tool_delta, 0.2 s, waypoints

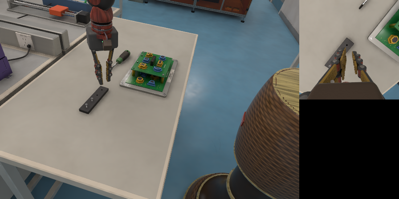R -119 448 630, 0 100 0, 92 0 39, 17. Camera 531, 7 65 76, 99 -11 0

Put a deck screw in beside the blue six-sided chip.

R457449527500500454499
